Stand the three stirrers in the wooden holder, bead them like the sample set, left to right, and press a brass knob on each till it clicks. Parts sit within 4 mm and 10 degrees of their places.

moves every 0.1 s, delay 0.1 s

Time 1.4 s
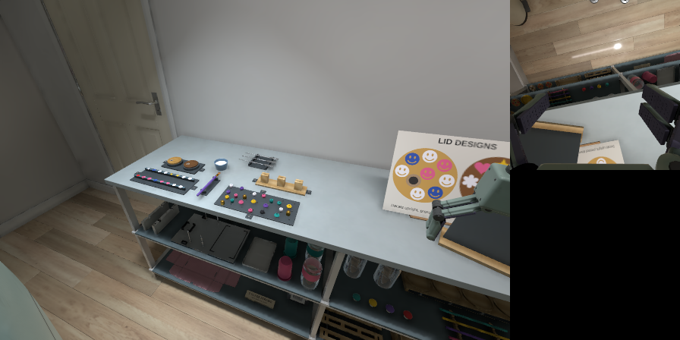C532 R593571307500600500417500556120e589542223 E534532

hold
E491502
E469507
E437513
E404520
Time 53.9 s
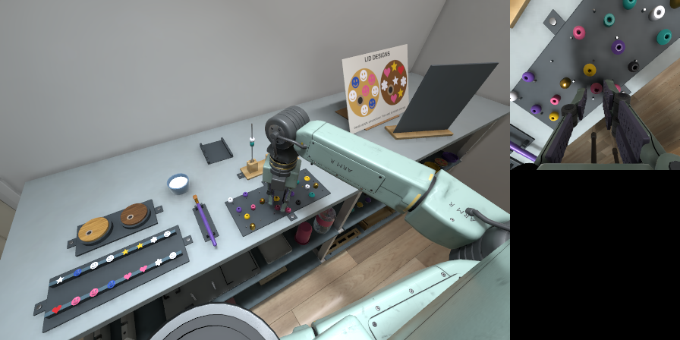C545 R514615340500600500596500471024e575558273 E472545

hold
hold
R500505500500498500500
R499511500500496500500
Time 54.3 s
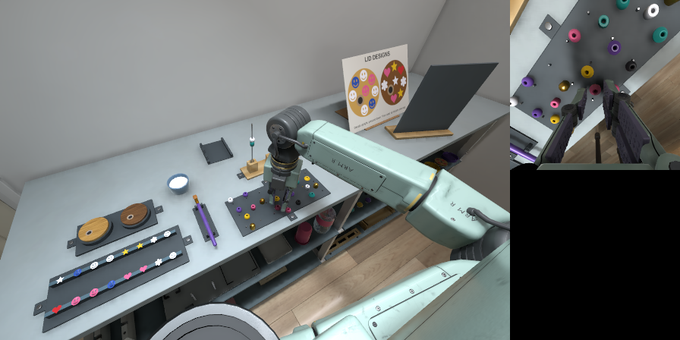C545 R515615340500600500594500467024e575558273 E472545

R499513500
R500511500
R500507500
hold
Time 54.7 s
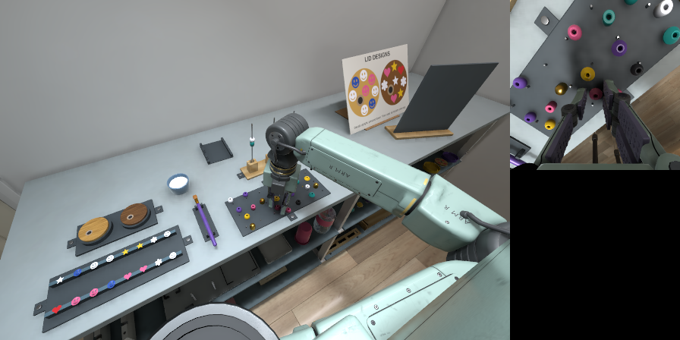C545 R515620340500600500596500470024e575560273 E472545

hold
hold
R500500500500499500489
hold
hold
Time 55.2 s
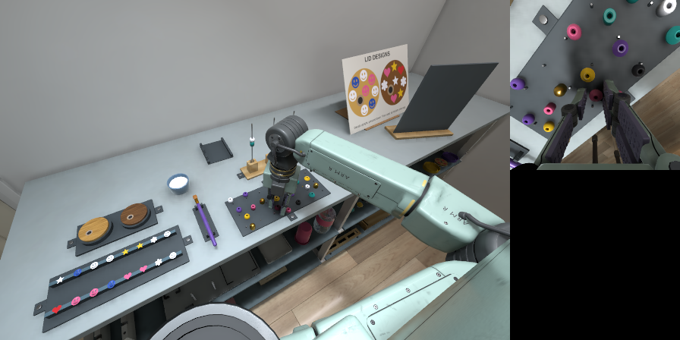C545 R515621340500600500596500471023e575561273 E472545

hold
hold
R500500500500501500493
R500493501500500500504e499500502
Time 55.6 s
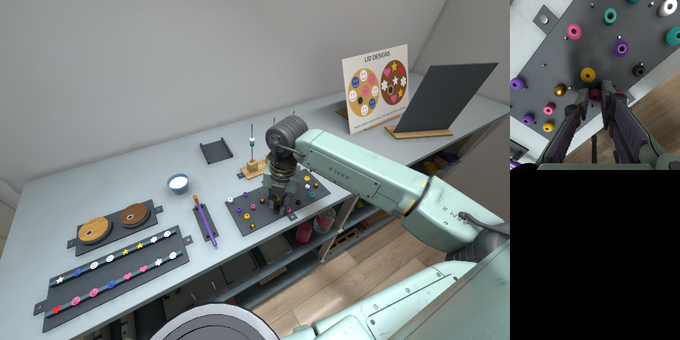C545 R515621340500600500596500471017e575561273 E472545

R499480502
R496468509500496500500
R491461520500491500500
R486457529500487500500
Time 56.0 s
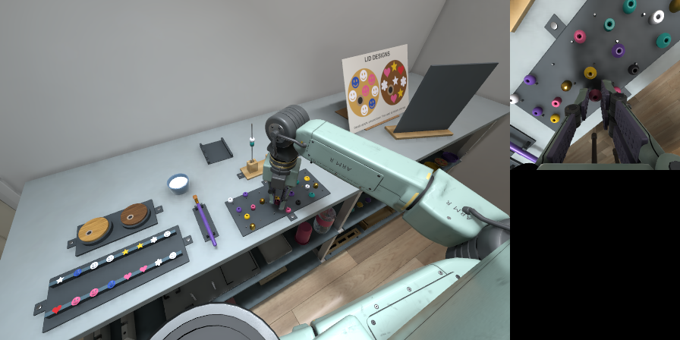C545 R514613342500600500596500473017e574558275 E472545

R485457531500485499500
R485457531500485500500
R485457532500486500500
R485457532501485500500
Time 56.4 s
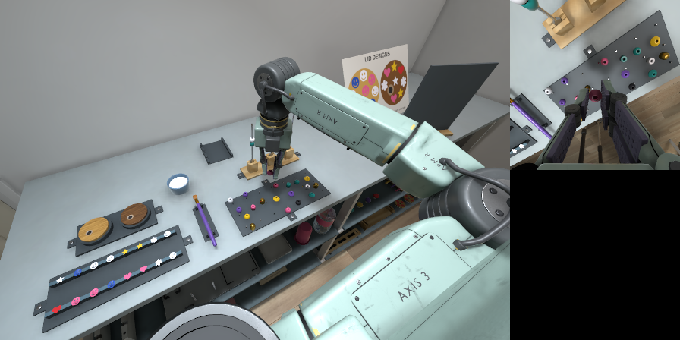C545 R508594355500600500600500494017e566549288 E472545

R485458532501485500500
R484458533501485500500
R483460534501486499500
R485469532501488499500
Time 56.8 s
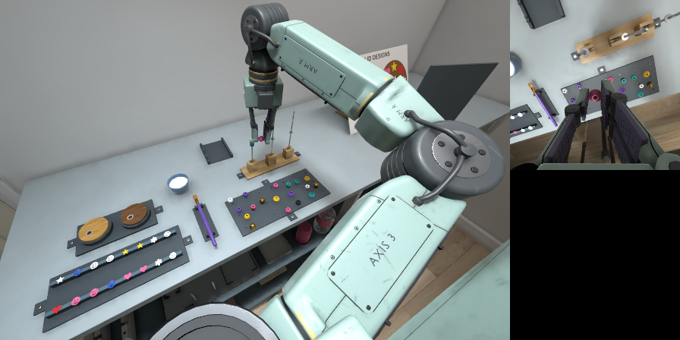C545 R501575369499600500599501516017e554541301 E472545

R488480527501490499500
R492490518501494500500
R497497507
hold
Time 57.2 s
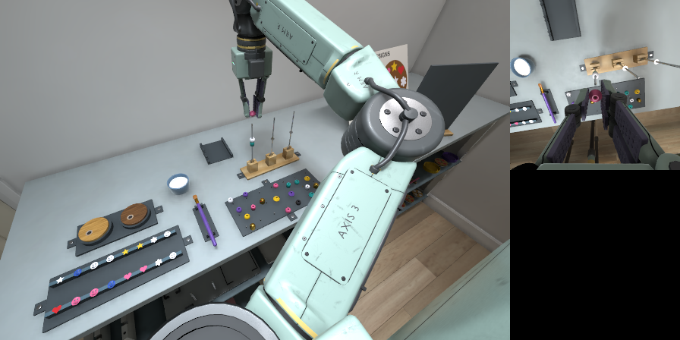C545 R495565380500600500595500530017e542537310 E472545

R501500500
hold
R500506501
R500515501
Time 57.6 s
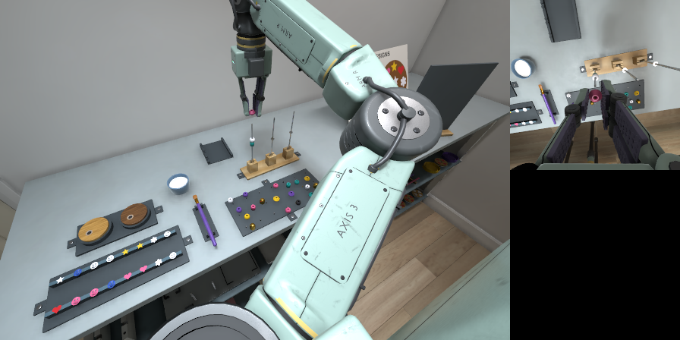C545 R495565380500600500595500530017e542537310 E472545

R501519501500499500500
R501517501
R500518500
R499522500
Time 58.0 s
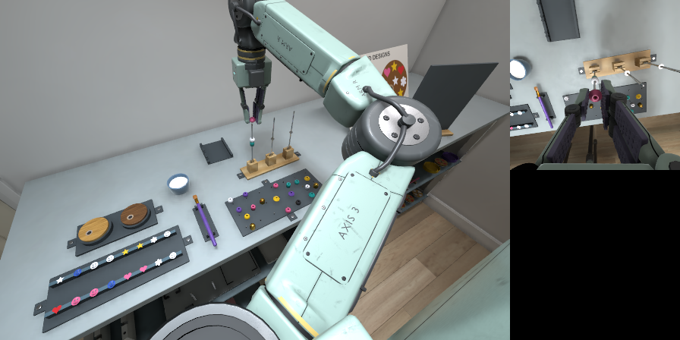C545 R496572381500600500595500531017e544540310 E472545

R500526500
R500527500
R500520500
R500509500
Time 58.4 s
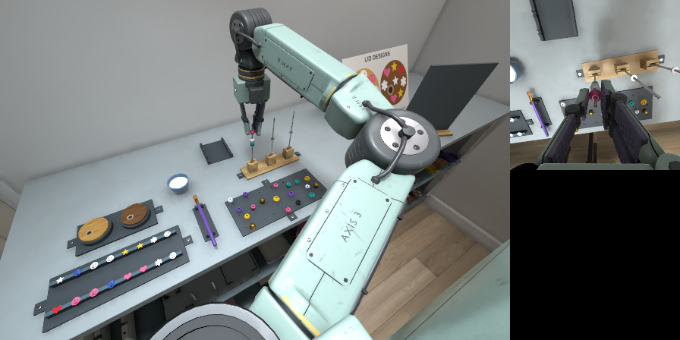C545 R495583381500600500595500531017e547545310 E472545

hold
R500500500
hold
R500500500500500500510
R500500500500500500508
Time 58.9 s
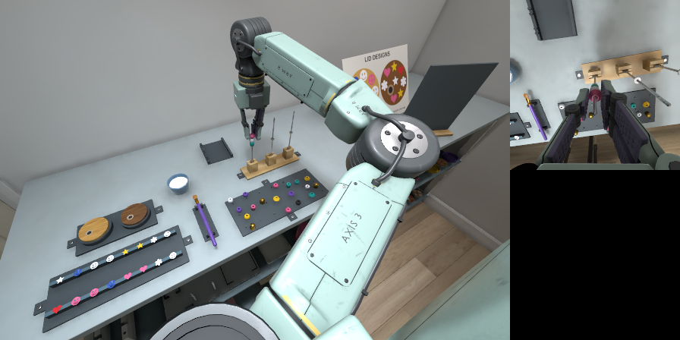C545 R495585381500600500595500531017e548546310 E472545

hold
hold
R501496497
R503489491
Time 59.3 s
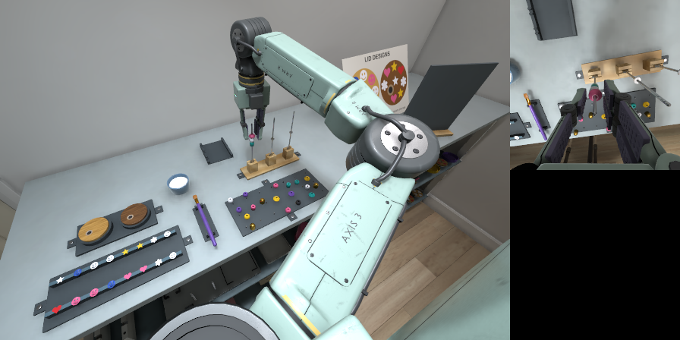C545 R495585381500600500595500531025e548546310 E472545

R506489478
R508497463500498500500e523503478
R506509456500493500500e527508474
R500520455499487500500e523500472
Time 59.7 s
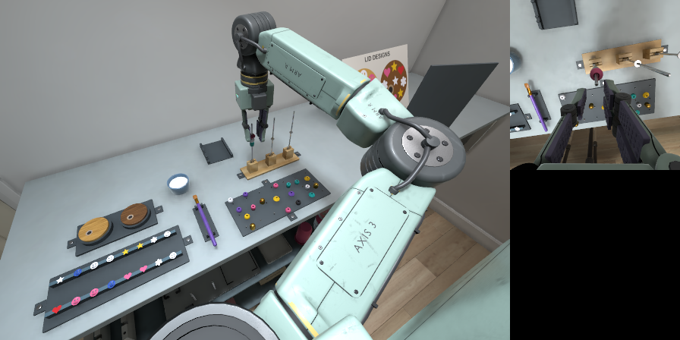C545 R498582372500600501595500532025e553545304 E472545

R494527457499483500500e519500475
R492530459499482500500
R492531459499482500500
R492532458499481500500
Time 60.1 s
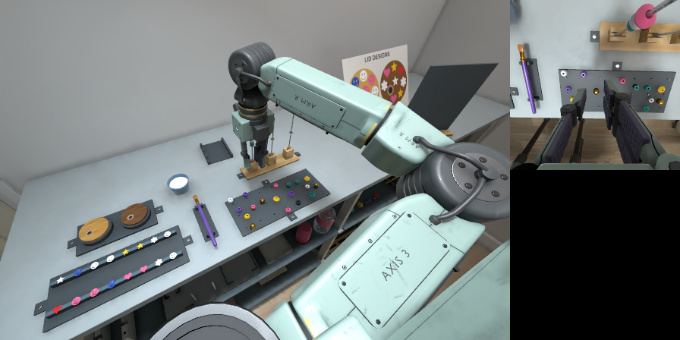C545 R496592353500600501585499553025e563548293 E472545

R493532462499482500500
R493536464499482500500
R494533473499487501500
R497527485499494501500
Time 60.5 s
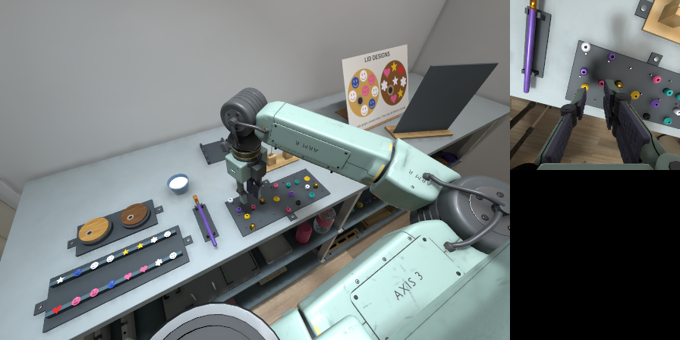C545 R493607336501600501567499574025e569556287 E472545

R499518494
R500508499
hold
R500500500
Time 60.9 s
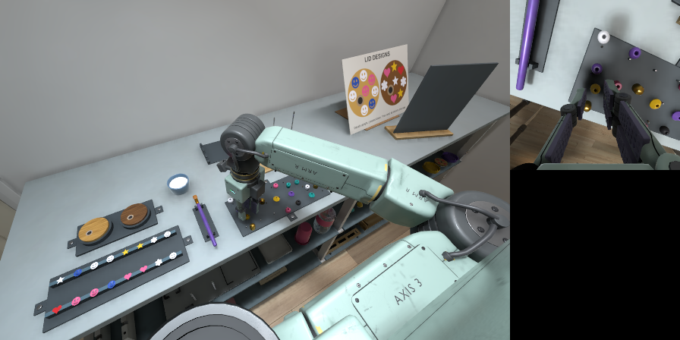C545 R492615332500600500563500578025e570561286 E472545

hold
R500503500500500500496
R500508501
R500512501
R499512500
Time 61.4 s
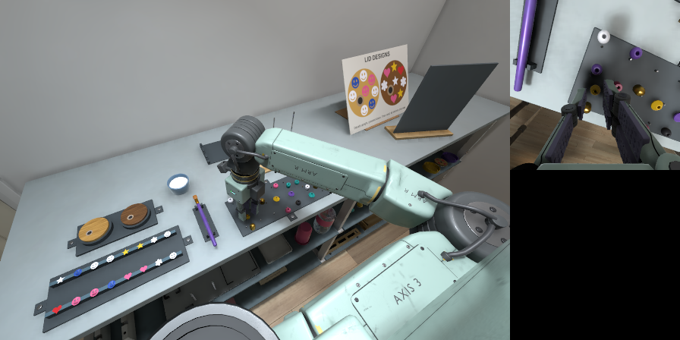C545 R492617332500600500563500577022e570562286 E472545

R499509500
R500504500
hold
hold
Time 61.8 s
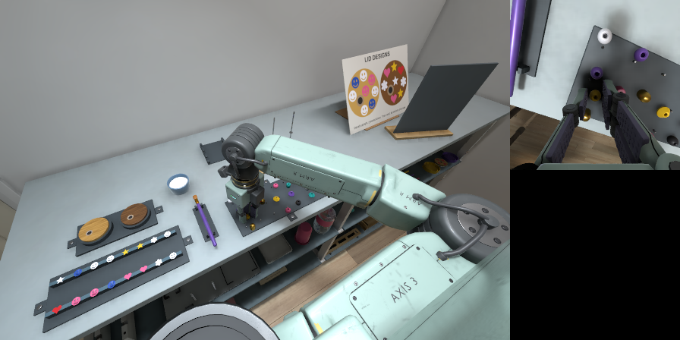C545 R492621332500600500563500577021e570564286 E472545

R500500500500500500489
hold
hold
hold
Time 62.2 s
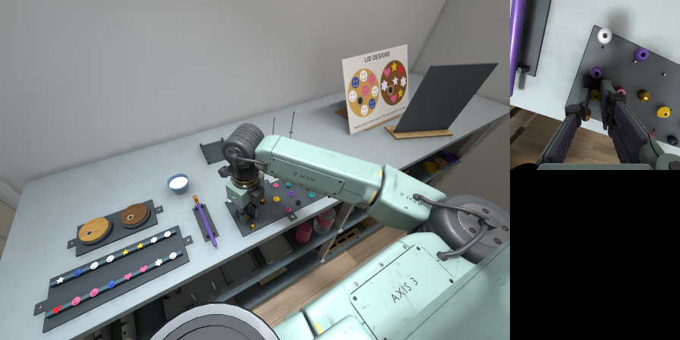C545 R492621332500600500563500577015e570564286 E472545

hold
hold
R500494500500500500495
R500484501
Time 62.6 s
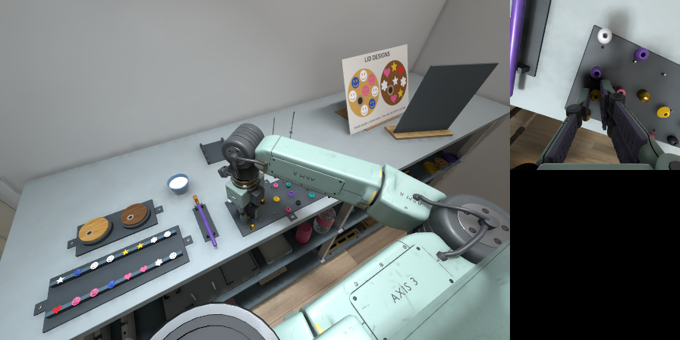C545 R492621332500600500563500577015e570564286 E472545

R501473508500502500500
R501465520500505500500
R502463528500507499500
R502464531500507499500
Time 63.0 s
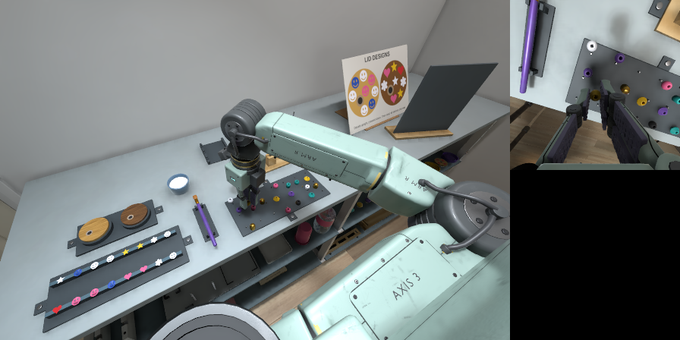C545 R493608338500600500567500574014e569558288 E472545

R502463533500507500500
R502463533500507500500
R502462534500508500500
R502464533501508500500
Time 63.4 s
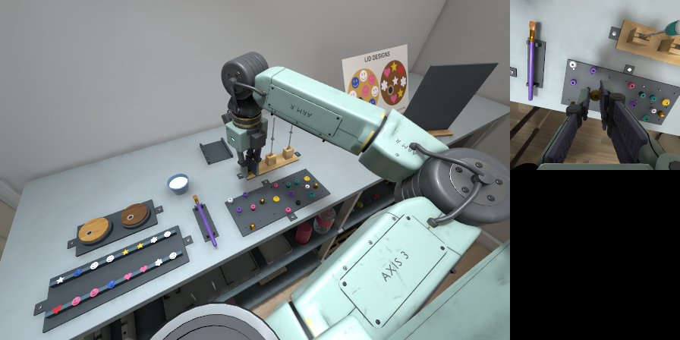C545 R493592352500600499575500567014e562549294 E472545

R503463534501508500500
R503464534501508500500
R502466534501508499500
R502469535501507499500
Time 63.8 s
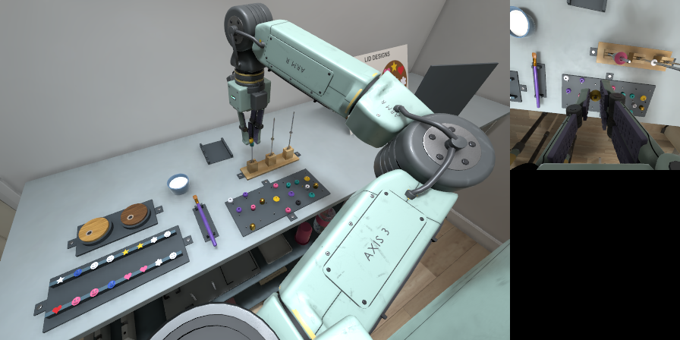C545 R495576367499600500582501557014e554541301 E472545

R502475533501506499500
R502485527501505500500
R502493518501503500500
R501498507
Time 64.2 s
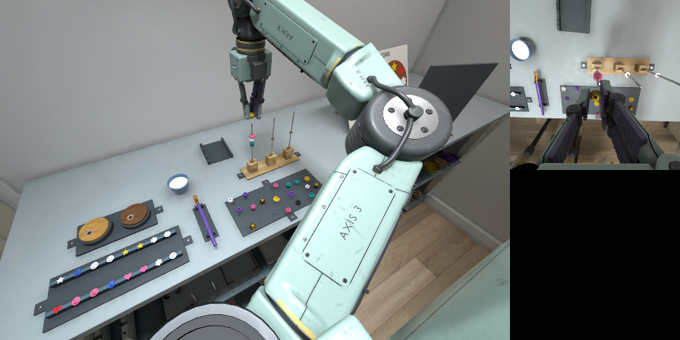C545 R495566380499600500587501550014e543536308 E472545

R501500501500501499500
hold
R500501500500500500500
hold
R500501500
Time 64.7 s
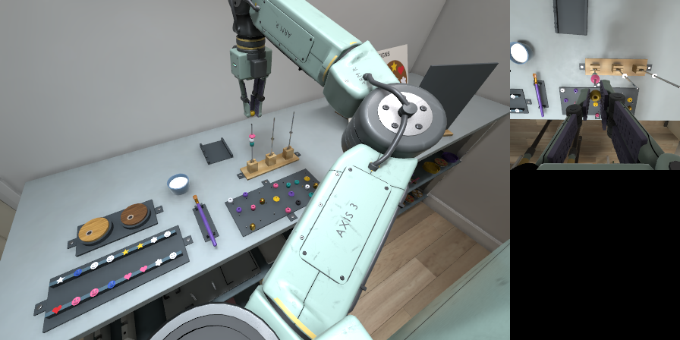C545 R495566380500600500587500549014e542535309 E472545

R500508500
R499516501
R499517501
R499514501
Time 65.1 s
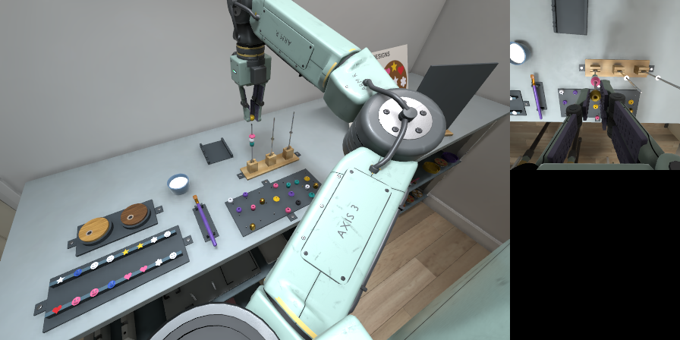C545 R495571381500600500587500549014e543537309 E472545

R500514500
R500517500
R500520500
R500519500
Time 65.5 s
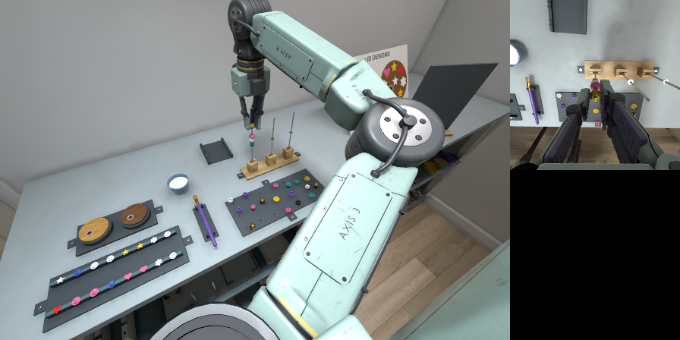C545 R495577381500600500587500549014e545540309 E472545

R501512499
hold
hold
hold
